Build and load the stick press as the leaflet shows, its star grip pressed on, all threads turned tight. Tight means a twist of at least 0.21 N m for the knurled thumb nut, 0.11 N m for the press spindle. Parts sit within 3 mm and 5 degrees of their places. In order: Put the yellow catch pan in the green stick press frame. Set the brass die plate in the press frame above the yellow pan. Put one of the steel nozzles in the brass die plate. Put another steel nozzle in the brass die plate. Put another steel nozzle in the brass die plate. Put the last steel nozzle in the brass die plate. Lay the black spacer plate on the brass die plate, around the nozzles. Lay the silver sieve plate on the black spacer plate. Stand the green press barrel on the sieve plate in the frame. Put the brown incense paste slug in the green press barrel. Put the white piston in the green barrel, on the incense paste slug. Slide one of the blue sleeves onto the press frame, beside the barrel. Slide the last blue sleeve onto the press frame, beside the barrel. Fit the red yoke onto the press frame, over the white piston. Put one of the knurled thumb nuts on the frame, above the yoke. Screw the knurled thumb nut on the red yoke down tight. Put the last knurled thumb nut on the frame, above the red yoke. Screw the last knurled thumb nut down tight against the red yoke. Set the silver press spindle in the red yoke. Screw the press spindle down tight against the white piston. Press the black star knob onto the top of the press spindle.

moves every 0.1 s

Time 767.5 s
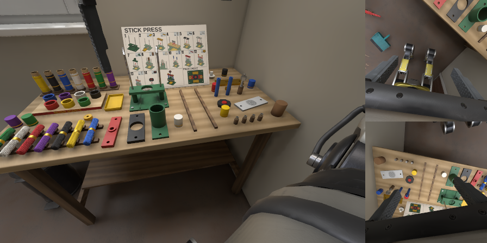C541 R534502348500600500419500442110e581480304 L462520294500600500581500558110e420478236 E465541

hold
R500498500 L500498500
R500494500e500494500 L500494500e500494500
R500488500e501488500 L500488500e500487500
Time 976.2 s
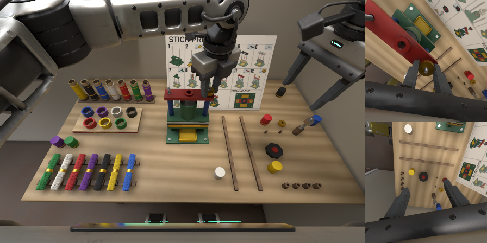C555 R567559310500600500465500594070e624517268 L522580333500600500591500542029e453526309 E500555

L499500502500553500500
L499500502500540500500
L500500500500496500500
hold
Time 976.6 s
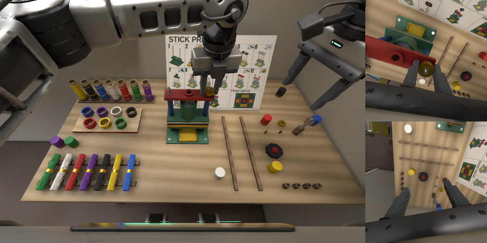C555 R567560310500600500465500594070e624517268 L521580333500600500599500516029e453526309 E500555

hold
hold
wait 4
L500500498500514500500
L500500498500530500500
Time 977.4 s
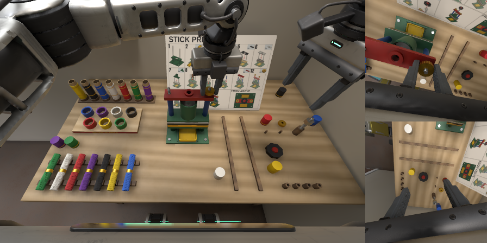C555 R567560310500600500465500594070e624517268 L521580333500600500600500502029e453526309 E500555

L500500499500537500500
L500500500500539500500
L500500500500539500500
L500500500500539500500
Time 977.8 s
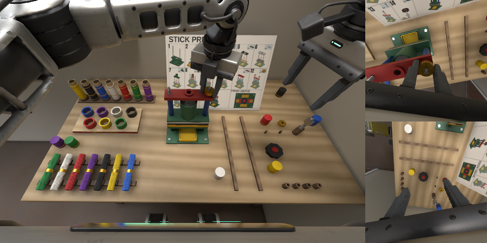C555 R567559310500600500465500594070e624517268 L521580333500600500586500449030e453526309 E500555

L500500500500540500500
L500500500500537500500
L500500500500522500500
L500500500500508500500
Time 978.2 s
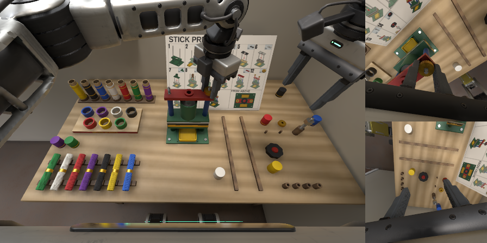C555 R567559310500600500465500594070e624517268 L521580333500600500559500419029e453526309 E500555

hold
hold
L500500500500502500512
hold
hold
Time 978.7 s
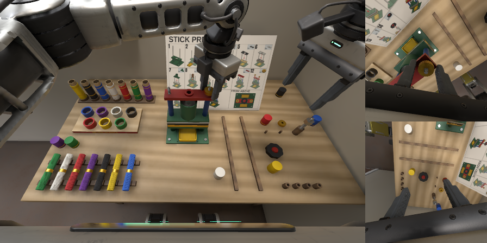C555 R567559310500600500465500594070e624517268 L521580333500600500557500418041e453526309 E500555

hold
R502499501500501500500 L500494500500499500500
R506499504500503500500 L499484500500495500500
R511506508500505500497 L492477498500490500503
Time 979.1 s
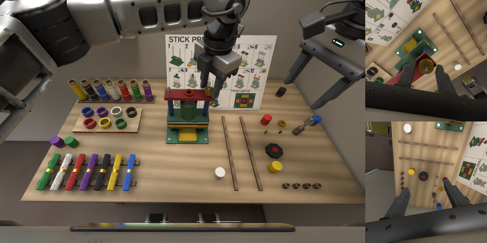C555 R568559311500600500467500594070e624517267 L521577333500600500560500420041e453524309 E500555

R516521512500508500500 L481475494500484500500
R519535515500512500495 L470479492500478500503
R522542516500514500500 L462486489500474500500
R524544517500516500496 L458491488500472500503
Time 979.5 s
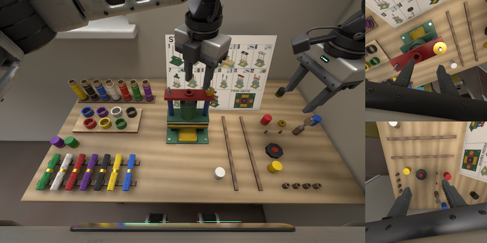C555 R576573317500600499483501599064e626522265 L509568329500600500582500442047e440520309 E500555

R525544518501517500500 L458495488499471500500
R526543519501518500496 L460497489499471500503
R528541520500518500500 L461497489499471501500
R529539521500518499496e498505507 L462495489499471501503
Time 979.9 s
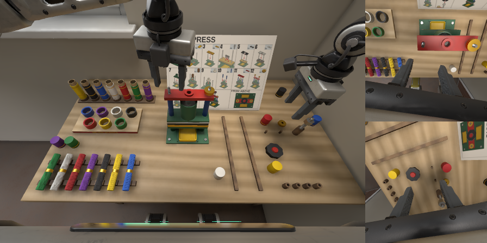C555 R588592326499600499511501599056e626528265 L491566324500600500599500483053e422519305 E500555

R531537523501518499500 L463494489500471500500
R532535524501517500497 L463494490500471500503
R532536523500516500500 L463493490499471500500
R527536521500515500497 L463491490499471500503
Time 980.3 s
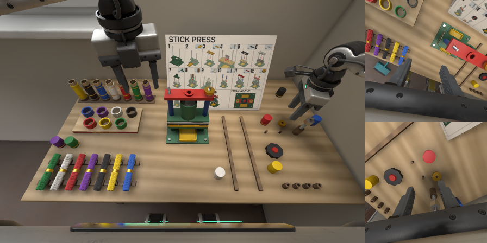C555 R602609336500600499536501593049e623531271 L475563319501600500596499528059e406518297 E500555

R519537515501512500500 L463490490500471501500
R510533509501509500500 L463489489500472501500
R504525504501505500500 L462488489499472500500e472494472
R500515502501502500500 L460487489499471500505
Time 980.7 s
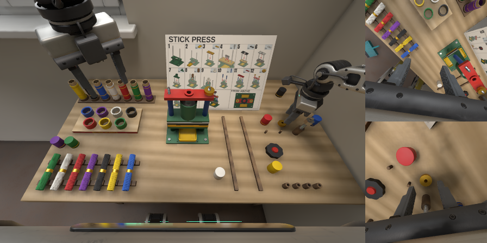C555 R608623340500600500549501587046e619537276 L458558314500600500575500566062e393516285 E500555

L459488488500472500500
L461493488500475501500
R500499500 L466500490500478501500
L475508493500483500503
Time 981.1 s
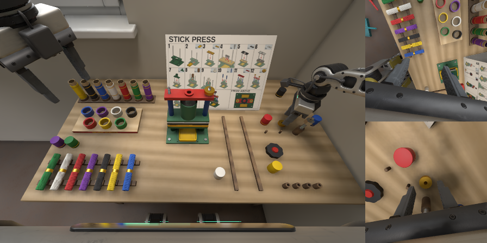C555 R608624340500600500550500587046e619538276 L441555309500600500544500590067e382517271 E500555

R500500500 L486514496499488500500
L495513499499493501500
L499506500
L500501500500500500500
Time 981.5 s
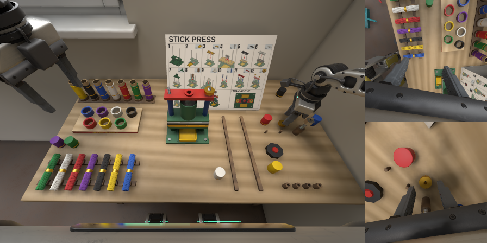C555 R608624340500600500550500587046e619538276 L437560308500600499532501595070e380520267 E500555

hold
hold
R500510500
R499519499
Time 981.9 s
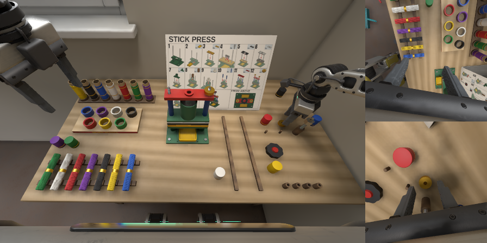C555 R608626340500600500550500587046e619539277 L437560308500600499533500595070e380520267 E500555

R499520499
R500517500
R500510500
R500504500
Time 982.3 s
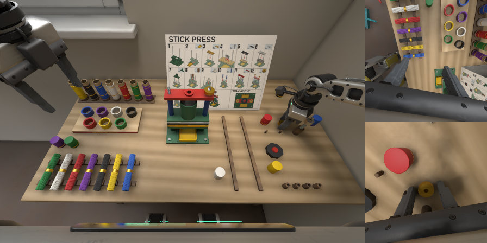C555 R608633340500600500550500587046e617542278 L437560308500600499533501594070e380520267 E500555

hold
hold
R500500500500501500473
hold
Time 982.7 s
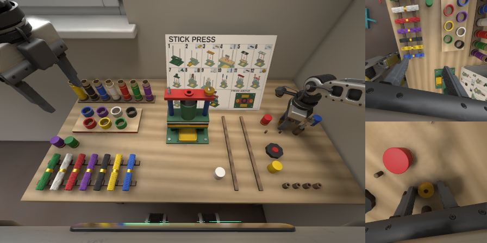C555 R608633340500600500550500586041e617542278 L437560308500600499533501594070e380520267 E500555

hold
hold
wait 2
R499489500500499500500
R497477500
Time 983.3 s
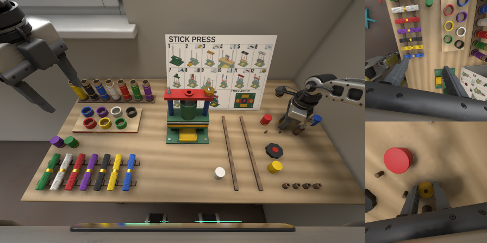C555 R607632340500600500550500587029e617541278 L437560308500600499533501594070e380520267 E500555

R489465500500498500500
R480458499500497500500
R472457498499497500500
R467460497499497500500e501482501
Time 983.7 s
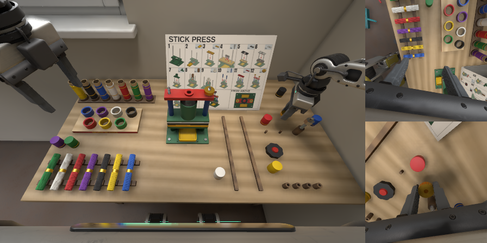C555 R599614340500600500547500588029e620535275 L437560308500600499533501594070e380520267 E500555

R462462498500497500500
R459465498500496500500
R458468497499496500500
R457468497499496500500
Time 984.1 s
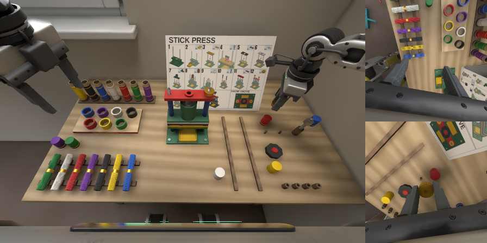C555 R582599338500600500542500591029e618529278 L437560308500600499533501594070e380520267 E500555

R455470498500496500500
R454471498500496501500
R454473497500496501500e483487519
R454474497500496500500
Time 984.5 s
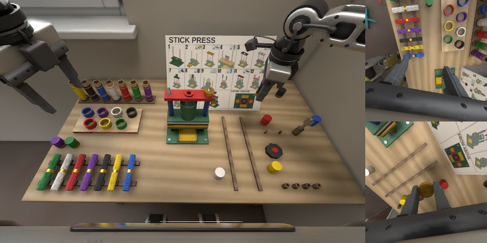C555 R562586337500600500536500593029e612524286 L437560308500600499533501594070e380520267 E500555

R453475497500496500500
R452476498500495500500
R452478497500495500500
R451479497500496501500
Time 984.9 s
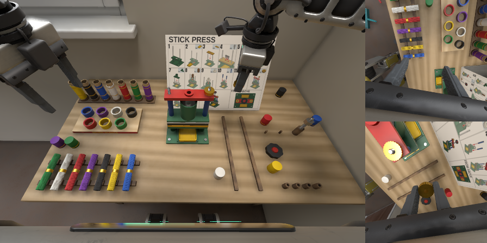C555 R540575336500600500529500596029e600519296 L437560308500600499533501594070e380520267 E500555

R450480497500496501500
R450482498500496500500e462487518
R449484497500497500500e459487516
R448486497500497500500
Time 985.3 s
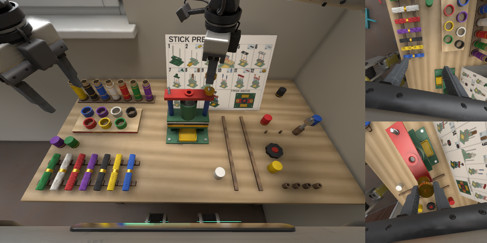C555 R518567334500600500524500597029e583514304 L437560308500600499533501594070e380520267 E500555

R449491497500496500500
R450496497500496501500
R458504497
R468512498500498500500
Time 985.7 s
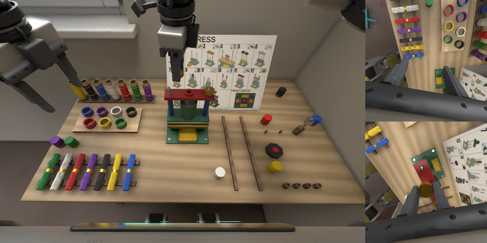C555 R497565333500600500519500598029e564513308 L437560308500600499533501594070e380520267 E500555

R482516499
R492516500
R498510501
R500503500
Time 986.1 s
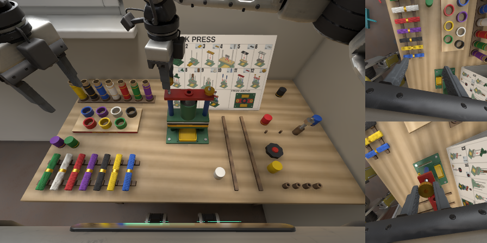C555 R491571333500600499518500598029e559516309 L437560308500600499533501594070e380520267 E500555

hold
hold
R500500500
R500502500
R500505501
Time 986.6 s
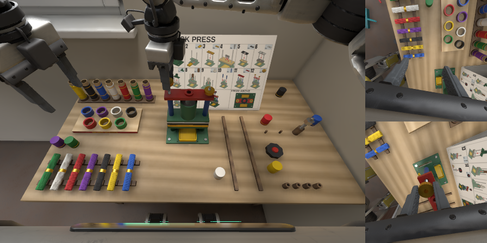C555 R491572333500600500518500598029e559516309 L437560308500600499533501594070e380520267 E500555

R500506501
R500505500
R500505500
R500505500
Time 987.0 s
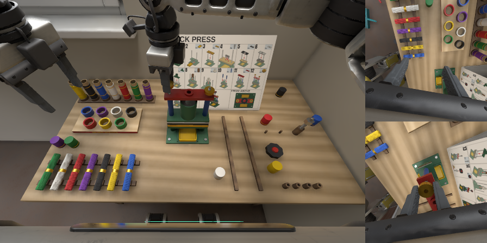C555 R491574333500600500518500598029e559517309 L437560308500600499533501594070e380520267 E500555

R500505500
R500505500
R500506500
R500506500
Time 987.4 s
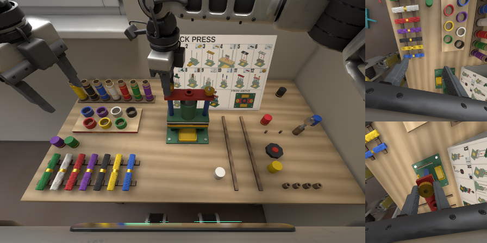C555 R491577333500600499518500598029e559519309 L437560308500600499533501594070e380520267 E500555

R500505500
R500505500
R500505500
R500505500
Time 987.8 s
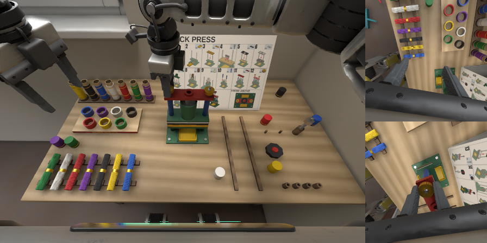C555 R491579333500600500518500598029e559520310 L437560308500600500533500594070e380520268 E500555

hold
R500500500
hold
hold
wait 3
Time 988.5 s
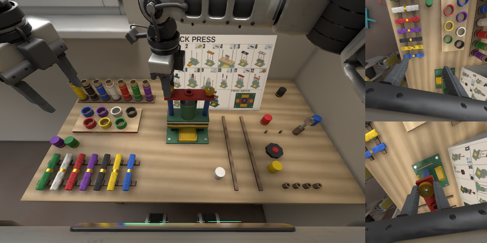C555 R491579333500600500518500598029e559520309 L437560308500600499533501594070e380520267 E500555

R500500500501521500500
R500500500500543500500
R500500500500551500500
R500500500500551500500
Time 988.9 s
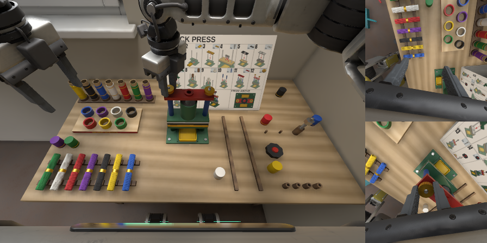C555 R491579333500600500564500577029e559519309 L437560308500600499533501594070e380520267 E500555

R500501500500551500500
R500501500500551500500
R500501500500551500500
R500501500500551500500
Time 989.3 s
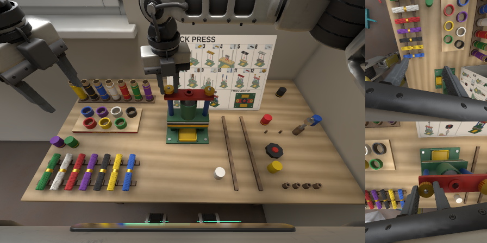C555 R491579333500600500600500509029e559518309 L437560308500600499533500594070e380520267 E500555

R500501500500551500500
R500501500500551500500
R500501500500551500500
R500501500500552500500
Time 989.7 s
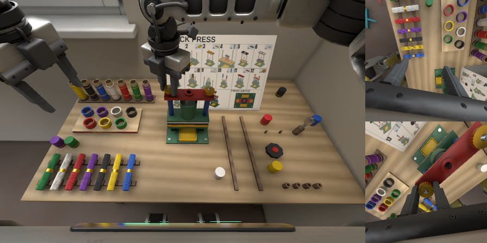C555 R491579333500600500577500437029e559516309 L437560308500600499533501594070e380520267 E500555

R500501500500552500500e498493499
R500501500500548500500
R500501500500529500500
R500501500500510500500
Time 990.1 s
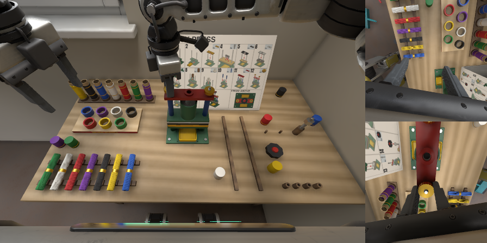C555 R491579333500600500524500403029e559514309 L437560308500600499533501594070e380520267 E500555

hold
hold
R500501500500476500510
R500501500500453500508
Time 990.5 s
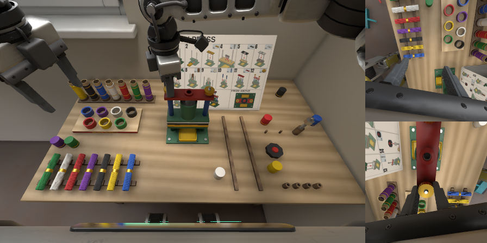C555 R491579333500600500535500406039e559514309 L437560308500600499533500594070e380520267 E500555

R500501500500445500500
R500500500500445500500
R500499500500445500500
R500500500500445500500
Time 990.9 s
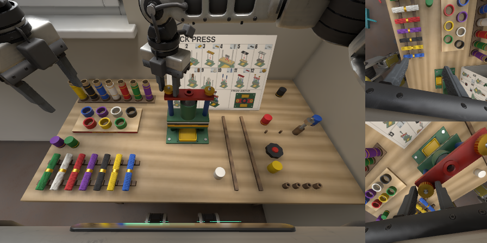C555 R491579333500600500593500464037e559517309 L437559308500600499533501594070e380520267 E500555

R500500501500445500500
R500500501500446500500
R500500500500446500500
R500500500500445500500
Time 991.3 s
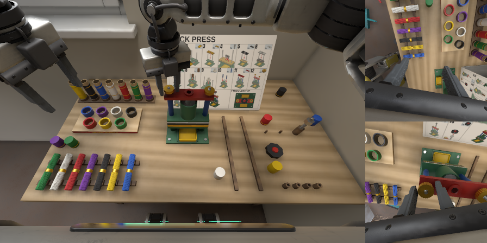C555 R491579333500600500589500545037e559519309 L437560308500600499533501594070e380520267 E500555

R500500500500445500500
R500500500500445500500
R500500500500445500500
R500500500500445501500
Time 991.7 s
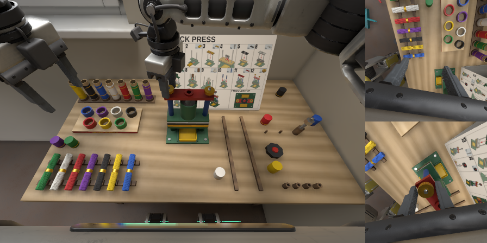C555 R491579333500600500526500597037e559520309 L437560308500600499533501594070e380520267 E500555

R500500500500445501500
R500500500500446500500
R500500500500446500500
R500500500500445500500
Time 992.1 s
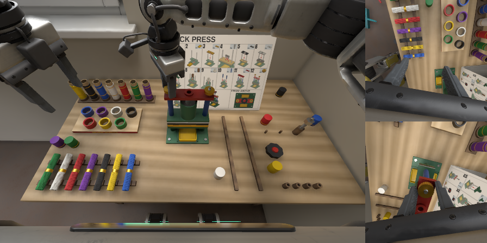C555 R491579333500600500446500584037e560522310 L437560308500600499533501594070e380520267 E500555

R500500500500445500500
R500500500500445500500
R500500500500445500500
R500501500500445500500e499497500
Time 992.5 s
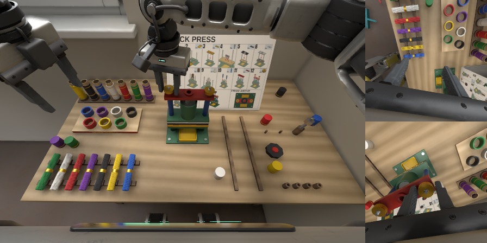C555 R491579333500600500401500516037e560523310 L437560308500600499533501594070e380520267 E500555

R500501500500445500500
R500500500500453500481
R500500500500492500500
R500500500500533500500
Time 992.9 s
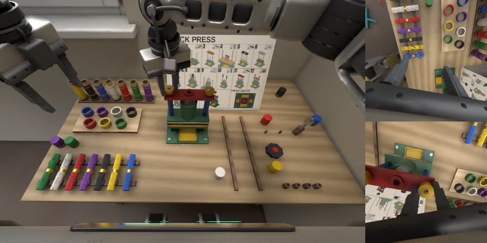C555 R491579333500600500407500464029e560522310 L437560308500600499533501594070e380520267 E500555

R500500500500551500500
R500500500500555500500
R500500500500555500500
R500500500500555500500
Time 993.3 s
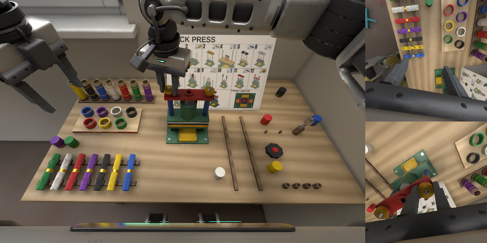C555 R491579333500600500409500542029e560522310 L437560308500600499533501594070e380520267 E500555

R500500500500555500500
R500500500500555500500
R500500500500555500500
R500500500500555500500
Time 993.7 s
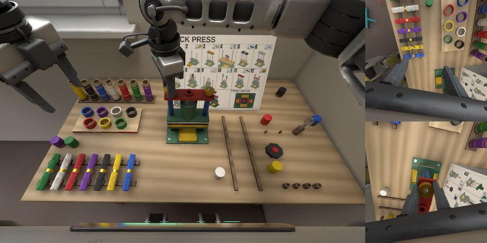C555 R491579333500600500471500596029e560521310 L437560308500600499533501594070e380520267 E500555

R500500500500555500500
R500500500500555500500
R500500500500555500500
R500500500500555500500
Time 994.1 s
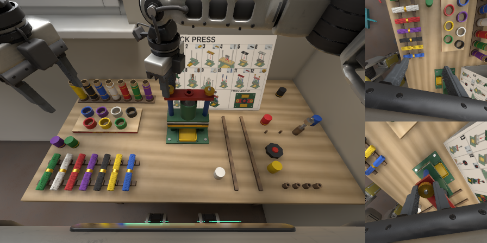C555 R491579333500600500551500586029e560520309 L437560308500600499533501594070e380520267 E500555

R500500500500555500500
R500500500500555500500
R500500500500555500500e499492499
R500500500500554500500
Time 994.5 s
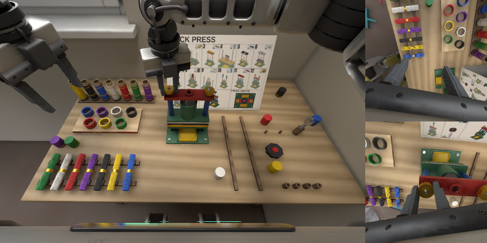C555 R491579333500600500598500519029e559518309 L437560308500600499533501594070e380520267 E500555

R500500500500554500500
R500500500500555500500
R500500500500555500500
R500500500500555500500
